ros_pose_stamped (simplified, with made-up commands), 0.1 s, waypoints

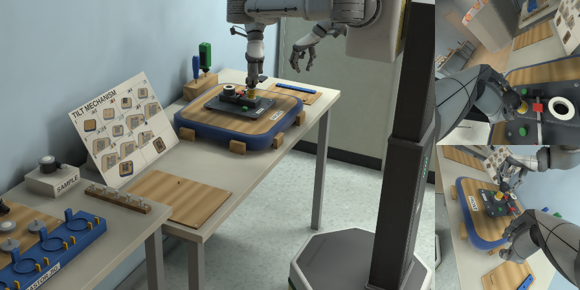R 404 -257 180, 0 1 -100, 76 65 1, 26, tips 15 29 134, 26 72 136, 7 72 135, -11 43 71. L 522 -21 194, 0 0 -100, 52 -85 0, 43, tips 13 -19 134, 25 -79 136, 5 -78 136, -11 -46 60. Base. Camera -458 1999 1116, 43 -77 -48, -87 -49 0
right_pose: {position: {x: 0.4036, y: -0.2575, z: 0.1798}, orientation: {x: -0.420, y: -0.907, z: -0.004, w: 0.000}}
right_gripper: {position: 0.0259}
right_thumb: {thumb_x: 0.0151, thumb_y: 0.0295, thumb_z: 0.1345}
right_index: {index_x: 0.0258, index_y: 0.0716, index_z: 0.1356}
right_middle: {middle_x: 0.0067, middle_y: 0.0715, middle_z: 0.1353}
right_ring: {ring_x: -0.0108, ring_y: 0.0433, ring_z: 0.0714}
left_pose: {position: {x: 0.5225, y: -0.0213, z: 0.1942}, orientation: {x: -0.963, y: -0.271, z: 0.001, w: 0.001}}
left_gripper: {position: 0.0434}
left_thumb: {thumb_x: 0.0134, thumb_y: -0.0191, thumb_z: 0.1339}
left_index: {index_x: 0.0250, index_y: -0.0792, index_z: 0.1358}
left_middle: {middle_x: 0.0049, middle_y: -0.0781, middle_z: 0.1356}
left_ring: {ring_x: -0.0113, ring_y: -0.0464, ring_z: 0.0601}
base: {forward: 0.0000, left: 0.0000, turn_left: 0.000}

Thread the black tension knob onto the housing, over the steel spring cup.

right_pose: {position: {x: 0.4038, y: -0.2578, z: 0.1796}, orientation: {x: -0.424, y: -0.906, z: -0.003, w: 0.000}}
right_gripper: {position: 0.0265}
right_thumb: {thumb_x: 0.0154, thumb_y: 0.0289, thumb_z: 0.1339}
right_index: {index_x: 0.0258, index_y: 0.0717, index_z: 0.1357}
right_middle: {middle_x: 0.0067, middle_y: 0.0716, middle_z: 0.1353}
right_ring: {ring_x: -0.0107, ring_y: 0.0433, ring_z: 0.0715}
left_pose: {position: {x: 0.5229, y: -0.0211, z: 0.1927}, orientation: {x: -0.961, y: -0.276, z: 0.000, w: 0.002}}
left_gripper: {position: 0.0424}
left_thumb: {thumb_x: 0.0139, thumb_y: -0.0209, thumb_z: 0.1337}
left_index: {index_x: 0.0249, index_y: -0.0787, index_z: 0.1356}
left_middle: {middle_x: 0.0057, middle_y: -0.0781, middle_z: 0.1355}
left_ring: {ring_x: -0.0113, ring_y: -0.0468, ring_z: 0.0604}
base: {forward: 0.0000, left: -0.0001, turn_left: 0.000}
